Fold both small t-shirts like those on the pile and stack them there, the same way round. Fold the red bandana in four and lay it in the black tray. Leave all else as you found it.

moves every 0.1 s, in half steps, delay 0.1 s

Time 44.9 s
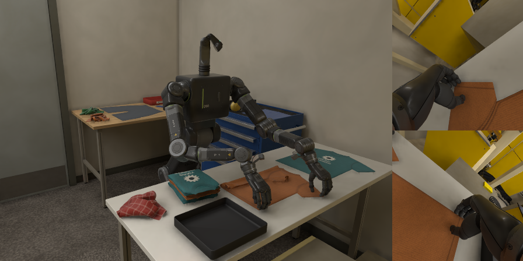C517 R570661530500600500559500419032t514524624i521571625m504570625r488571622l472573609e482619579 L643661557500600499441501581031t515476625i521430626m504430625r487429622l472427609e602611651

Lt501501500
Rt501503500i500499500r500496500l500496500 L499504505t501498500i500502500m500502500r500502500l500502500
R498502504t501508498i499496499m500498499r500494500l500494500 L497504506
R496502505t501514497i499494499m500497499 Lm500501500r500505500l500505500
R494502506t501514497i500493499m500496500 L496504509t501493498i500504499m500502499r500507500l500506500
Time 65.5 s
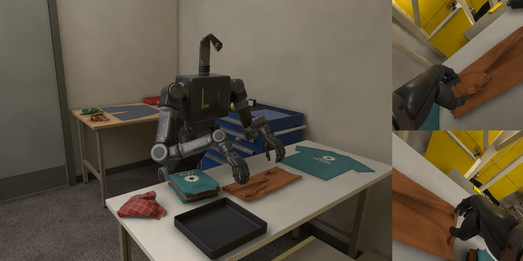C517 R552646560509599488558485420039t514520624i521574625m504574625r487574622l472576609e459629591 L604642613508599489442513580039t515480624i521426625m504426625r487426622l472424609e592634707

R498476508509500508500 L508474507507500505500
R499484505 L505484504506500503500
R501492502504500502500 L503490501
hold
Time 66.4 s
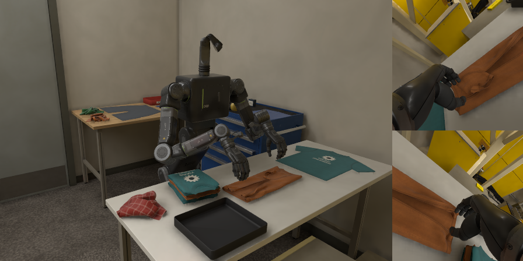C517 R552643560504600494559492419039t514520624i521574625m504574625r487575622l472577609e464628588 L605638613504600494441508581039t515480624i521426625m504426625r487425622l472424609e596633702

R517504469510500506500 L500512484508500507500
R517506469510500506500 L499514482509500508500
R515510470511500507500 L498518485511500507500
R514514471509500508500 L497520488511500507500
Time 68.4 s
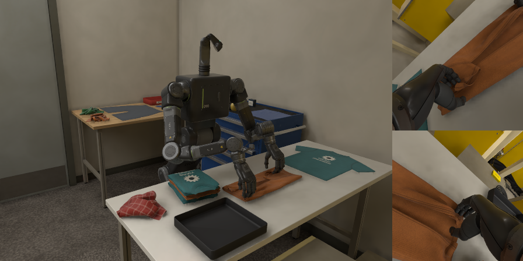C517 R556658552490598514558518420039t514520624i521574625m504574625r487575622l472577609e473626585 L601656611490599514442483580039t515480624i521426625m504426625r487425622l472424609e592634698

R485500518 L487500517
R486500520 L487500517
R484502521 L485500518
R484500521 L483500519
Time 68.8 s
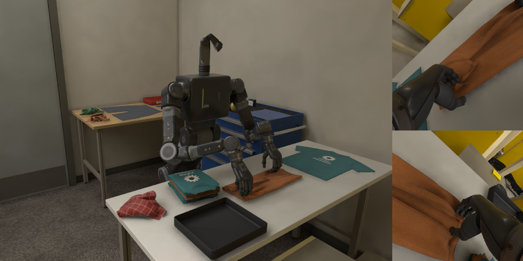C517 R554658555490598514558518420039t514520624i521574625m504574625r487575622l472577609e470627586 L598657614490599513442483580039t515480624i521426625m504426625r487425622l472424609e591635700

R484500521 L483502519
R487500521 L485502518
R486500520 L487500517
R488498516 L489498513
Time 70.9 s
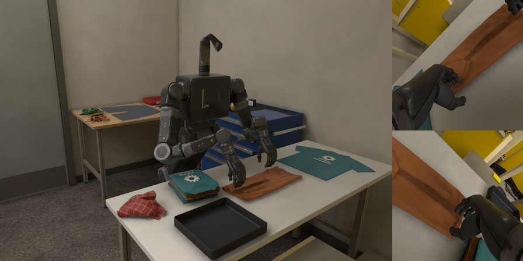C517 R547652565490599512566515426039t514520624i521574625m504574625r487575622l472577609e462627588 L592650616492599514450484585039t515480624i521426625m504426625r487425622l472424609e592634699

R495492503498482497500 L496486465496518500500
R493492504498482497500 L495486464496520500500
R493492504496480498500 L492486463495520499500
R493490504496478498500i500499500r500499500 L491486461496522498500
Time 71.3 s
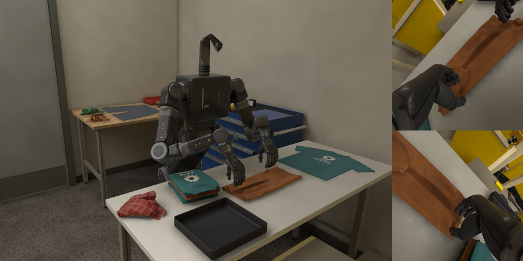C517 R546651566491599509575513435039t514520624i521574625m504574625r487575622l472576609e458626586 L591647609494599512462486591039t515480624i521426625m504426625r487425622l472424609e594633693

R495492503498478497500 L490488459496522498500
R495492503498478497500 L490488459496522500500
R495492503498478497500 L488488459496524500500
R493492504497476495500t501501500 L489488458495524499500
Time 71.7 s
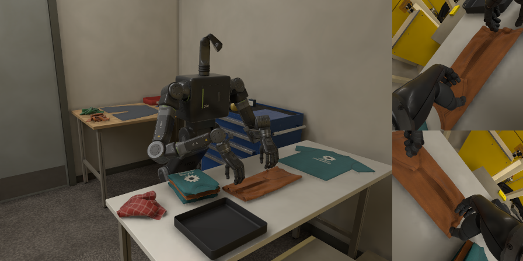C517 R545649566492599506584510447039t514520624i521573625m504574625r487574622l472576609e454624585 L589645601496599510476489596039t515480624i521426625m504426625r487425622l472424609e596631687

R493494504497476495500m500499500 L487490457495524499500
R493496504498476497500 L486492455496524500500
R495496503498476497500 L483494454496526500500
R496498500498476497500t500501500r500499500l500499500 L483494454495526499500
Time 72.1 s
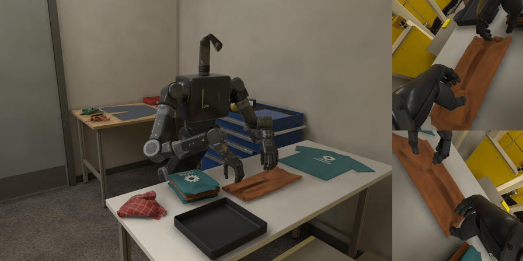C517 R543648567494600503592507461038t515521624i521573625m504573625r487574622l472576609e449622583 L587644592499600508493492599039t515480624i521426625m504426625r487425622l472424609e597629679

R496498500498474497500 L483496454495526499500
R496498500499474498500 L483498454496526500500
R497498502501474497500 L480498454496526500500
R497498502501474497500 L477498451497526502500
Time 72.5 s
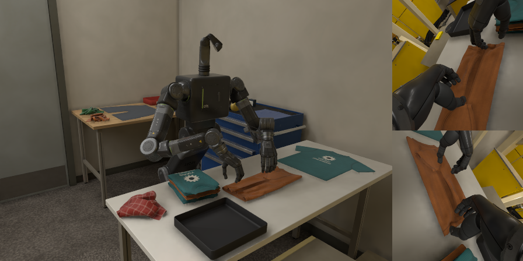C517 R542648566495600501598505478037t515521624i521573625m504573625r487573622l472575609e447619581 L583643582500600505511495599039t515480624i521426625m504426625r487425622l472424609e598626672

R497500502501474497500 L474500450498526501500e512474456
R495500503500474500500 L473500449498526501500e521466456
R497500502499474498500 L474500450497526499500e523462457
R498498504501474497500 L472502451497526502500e515462454
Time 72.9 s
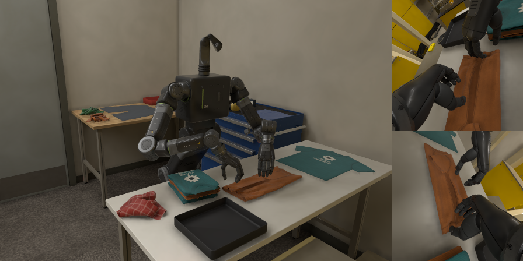C517 R542649567497600501600504496037t515521624i521573625m504573625r487573622l472575609e445617579 L578644572501600504529496596039t515480624i521426625m504426625r487425622l472424609e601620663

R497500502501476497500 L470502452497526502500e502468455
R497500502502476499500 L470502452497526502500
R497500502499476498500 L469502453497524502500
R498500504499476498500 L468504456498524501500
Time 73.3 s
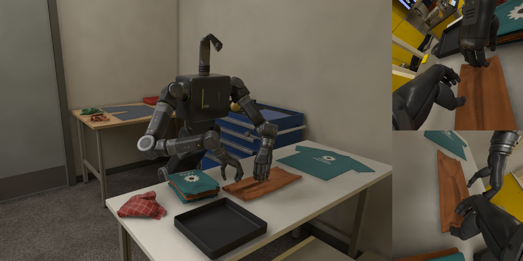C517 R541649566498600501599502514037t515521624i521573625m504573625r487573622l472575609e445615577 L572645562501600503546497589039t515480624i521426625m504426625r487425622l472424609e599614653

R498500504499476498500 L468504461498524501500
R497500502500476500500 L469504462498524501500
R498500501500478500500 L471506466497522502500
R498500501501480497500 L471508470497522502500e482474464
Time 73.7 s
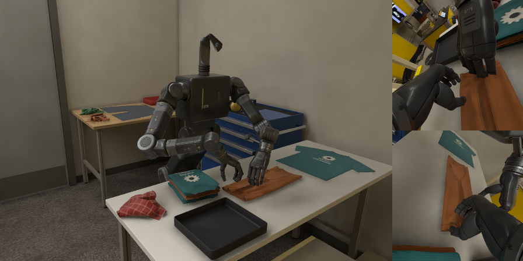C517 R541649567499600500596501528037t515521624i521573625m504573625r487573622l472575609e445614576 L567646554500600502559498581039t515480624i521426625m504426625r487425622l472424609e595611646

R499502503501478497500 L472510475497520499500e487468466
R498504504499480498500 L472512475497518499500e489466465
R499514503500480500500 L474524478498516501500e482472469
R499526503500482500500 L478538482498514501500e480478473
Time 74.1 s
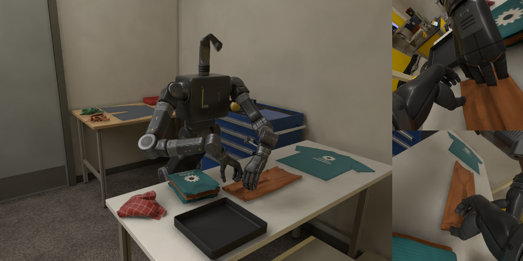C517 R540650566500600500590500543037t515521624i521573625m504573625r487573622l472575609e447613575 L560649547500600500570500571039t515480624i521426625m504426625r487425622l472424609e591604638

R498534501500488500500 L485544490e484486479
R499538503500494500500 L494544497500504500500e490490490
R499540503 L499540503e494496494
R502536503 L502536503e495496496
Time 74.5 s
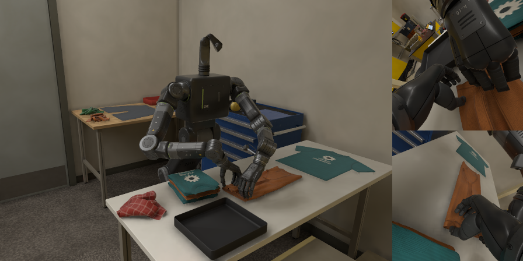C517 R540658566500600500587500550037t515521624i521573625m504573625r487573622l472575609e448615576 L557658545500600501574500567039t515480624i521426625m504426625r487425622l472424609e589601635

R499524503 L502524503e496498498
hold
R498506501
hold
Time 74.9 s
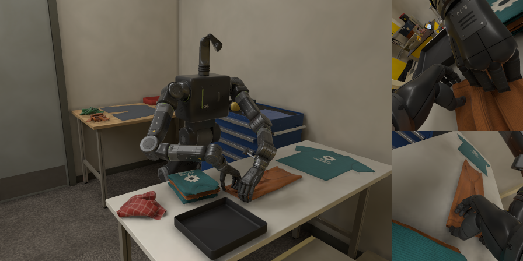C517 R540661566501600500587499550036t515521624i521572625m504572625r487573622l472575609e448616577 L557661545500600500574500567040t515481624i521426625m504426625r487425622l472424609e588601634

Rm500501501r500500499
Rt500501500r500496500l500496500 Lt500496500i499502500m500501500r500505500l500504500
R502506503t501512498i500495500m500498500r500495500l500495500 L504506507t501486498i499507499m500504499r500506500l500505500
Rt502524494i500489498m500495499 L506506506t502475494i499512498m500507498e510498506
R505506504t503533487i499482495m500491497r500497500l500497500 L506506506t504466488i500517495m500510497r500504500l501504500e514496504
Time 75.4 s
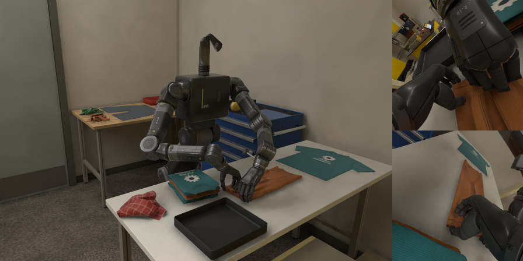C517 R541661567501600500587499550027t516528624i521570625m504570624r487569622l472571609e449616577 L558661545501600500574499567029t515474623i521431625m504428625r487430622l472428609e589600634

R504504502t503526489i499484495m500491498r500496500l500496500 L506504506t503473490i500515496m500510498r500504500l501505500e514496504
R502502503t501514494i500489497m500493499r500495500l500495500 L504500507t501487495r500505500l500506500e512498505
R502502503t502512495i500488497 L505498509t501488495i499511497m500506499r500505500l500505500e512496505
R505502504m501495499r500497500l501496500 Lt500491497i499511497r500505500l500505500e511494503
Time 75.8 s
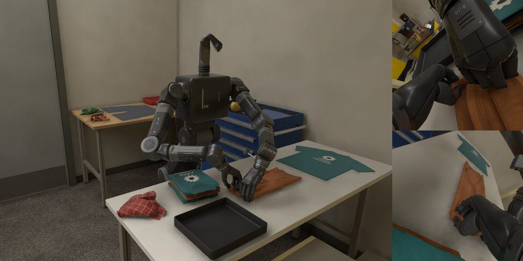C517 R541661567501600500587499550001t517546618i521562623m504562623r487564622l472566609e449616577 L558662546500600500574500567003t517455619i521438624m504436623r487435622l472434609e592599635

R505502504t502514494i499486496m501494499r500497500l501496500 L507500508t501489496i500512497m500506499r500504500
R505504504t501513494r500497500 L506500506t501491496r500503500l500503500
R503504505t502516492i499485495m500494498r500497500l500498500 L507500508t502485493i500516495m501508498r500503500l500502500e510492501
R503504505t502517492i500484495m500494498r500497500l500498500 L506500506t501485493i499515495l500502500e510490501
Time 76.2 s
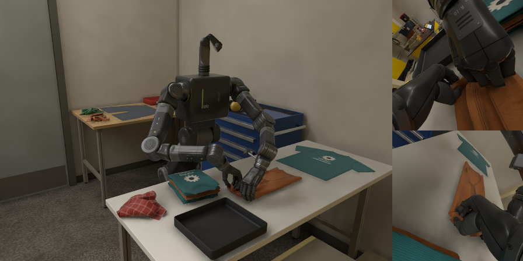C517 R542661567501600500587499550000t517546619i520561624m505560624r488560622l473562609e450616577 L559661547500600500574500567002t517455619i521438624m504438624r487440622l472439609e593599635

R506504506t502518491m500493498 L507500508t501482491i499517494m500508497r500502500l500502500e510492501
R506504506t502519491i500484494r500498500l500498500 L507502508t501481491m500508497r500502500l500502500e506498503
R504504507t502520491i499483494m500492498r500498500l500498500 Lt502480490i499518493m500509497l500502500
R504504507 L507502508
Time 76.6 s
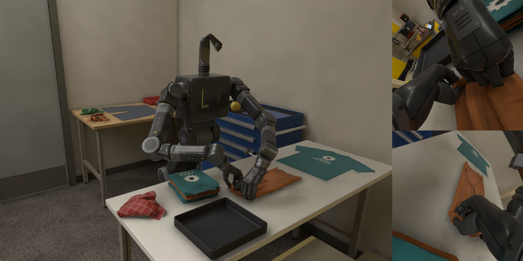C517 R543661568501600500587499550000t517546619i521561625m504560624r487558622l473560609e451616577 L560661547500600500574500567001t517455620i521439625m504439624r487443622l472441609e595597636

Rt502520490i499482493m500492497r500498500l500498500 Li499519493r500501500l500501500
R502506503t503521489i499481492m501491496r500498500l500498500 Lt502480490r500501500
Lm501509497r500501500l500501500
Lt502479489m501510496r500501500
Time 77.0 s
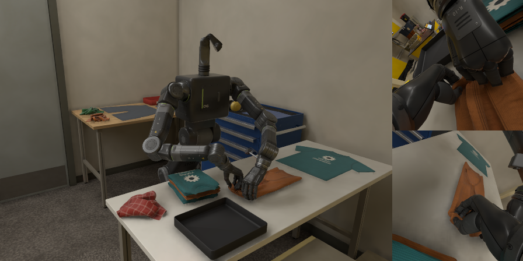C517 R543661568501600500587499550000t517546620i521561625m504559625r487555622l473557609e451617577 L561661548500600500574500567001t518455620i522439625m504440625r487445622l472443609e596597636

Li498520492r500501500l500501500
Lr500501500
hold
Lt502478489m500510496
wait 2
R503494505499500503500 L504490502500500500500r500501500l500501500
R504480507 L506476503i500521492
R507468508499500503500 L507464505498500501500
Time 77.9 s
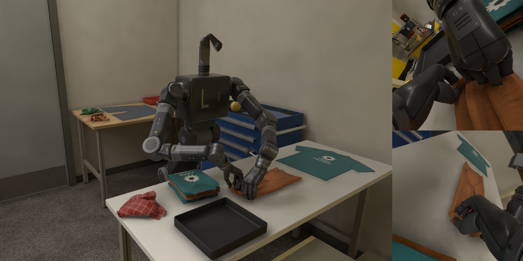C517 R544660568500600500587500550000t517546620i521561625m504559625r487555622l473557609e452616577 L561660548500600500574500567000t517455621i520438625m504440625r487446622l472444609e597597636

R508460507t502521489 L507458508m501511495
R509456508497502502500 L508456509497500502500t502477488
R510454510498502504500 L510456510
R511454512m500491496l500499500 L511454512499500503500
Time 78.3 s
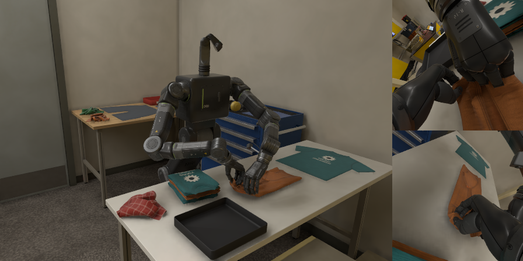C517 R545653570499600499587502549000t517547620i521561625m504559625r487555622l473557609e453614574 L562653549499600499574502567000t517455621i521439626m505440625r487446622l472444609e602595638

R514452513499500503500 L514452513499500503500i499522492l501501500
R518452515 L517450513498500504500r500501500
R521452516499502503500r500499500 L521452516
R523452519499502503500 L523452519m500511495
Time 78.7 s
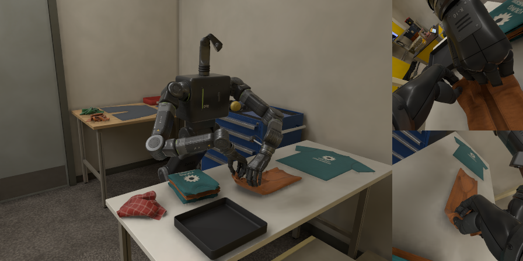C517 R548644572497600498587503549000t517547620i521561625m504559625r487555622l472556609e458612572 L565644551497600497574504567000t517455621i519439626m505441625r487447622l473445609e608592641

R526452522498502504500 L524452521499500503500t502476487i501522491e534478520
R527452524i498480492 L527454524498500504500
R530454524499500503500 L530454524l500501500
R530458524499500503500t503521489 L531456526497500502500m500512495r500501500
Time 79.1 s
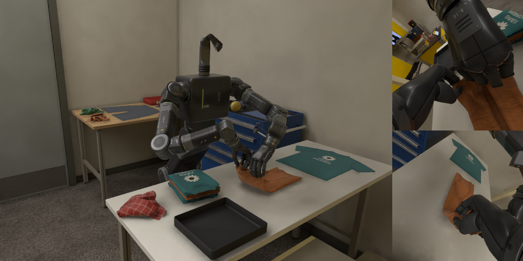C517 R553635575495600497588506548000t516547620i520561625m504559625r487554622l472556609e465611569 L570635555496600496574506567000t519455621i524440626m504441626r487447622l473445609e615588646

R534460527499502503500 L531460526
R534462527498502504500 L534464527499500503500t501475487m501512495
R535464528i501479492 L534464527499500503500
R534470527m501491496 L534470527499500503500i496522491
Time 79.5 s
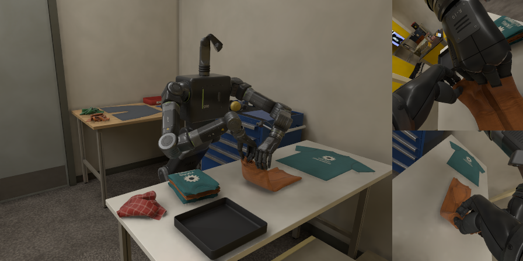C517 R559628580493600497588508547000t515547620i519562625m504559625r487554622l472556609e472609568 L576628559495600495574508567000t519455621i524440626m503441626r487448622l473446609e619586650

R535472528499502503500 L534472527497500502500
R534476527t503522488 L534476527
R533478525 L532478528499500503500
R530482524498500501500 L531480526499500503500
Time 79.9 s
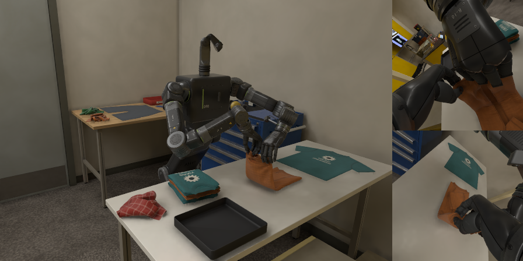C517 R567622585491600496588510546000t516547620i520561626m505558625r487554622l472556609e484606567 L584622564493600493574510567000t519455621i524440626m504441626r487448622l473446609e625585657

R530484524 L529484523
R526488522498502501500 L525488520498500501500
R523490519499502503500 L523490519e514492520
R512492514 L512494514
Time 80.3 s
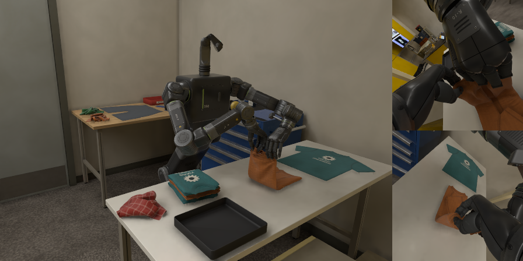C517 R573620590490599495588511546000t516547620i520561626m505559625r487554622l472556609e491605568 L590619569492599492574512567000t519455621i524440626m504441626r487448622l473446609e628584662

hold
R498498501
hold
hold
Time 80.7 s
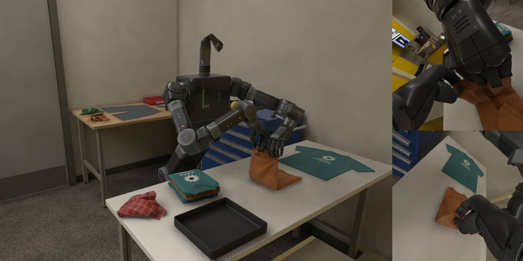C517 R574619591489599495588512545000t516547620i520561626m505559625r487554622l472556609e492604569 L591619570491599492574512567000t519455621i524440626m504441626r487448622l473446609e628584663

hold
hold
R498498504 L497496502
hold
hold
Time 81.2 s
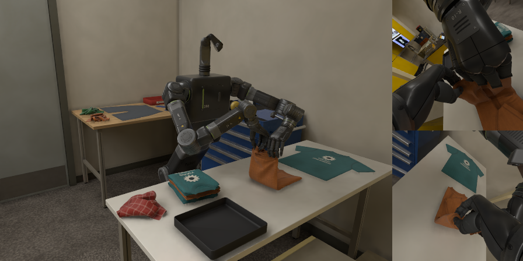C517 R574619591489599495588512545000t516547620i520561626m505559625r487554622l472556609e492604569 L591619570492599492574511567000t519455621i524440626m504441626r487448622l473446609e628584663

hold
R508494509 L510496510
R519492517498500501500 L520494519499500503500
R530492524 L528492525
R534494527499500503500e536480502 L532494528498500501500
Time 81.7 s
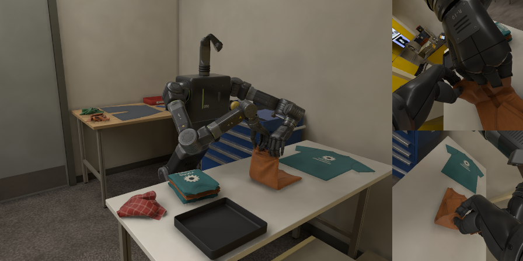C517 R575618592489599495588512545000t516547620i520561626m505559625r487554622l472556609e494604569 L592618571491599492574512567000t519455621i524440626m504441626r487448622l473446609e629584665

R535496528499502503500e533472497 L535496528498500501500
R535498528e535476501 L537500527497500502500
R536502530498502501500 L538502529
R540504533498500501500 L539504531499500503500
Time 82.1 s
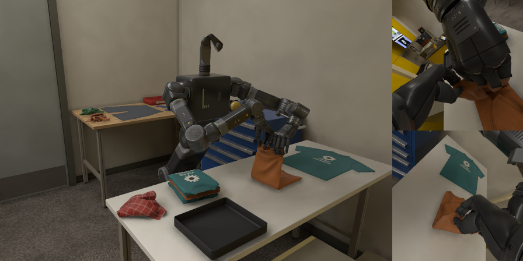C517 R584618598487599494588514545000t516547620i520561626m505558625r487554622l472556609e503599570 L600618577489599490573514566000t519455621i524440626m504441626r487448622l473446609e632585673

R541508532498502504500 L540506533499500503500l500501500
R541512532 L540512533499500503500
R541516532 L541518532497500502500m500513494
R540520533498502501500r500499500l500499500 L541520532
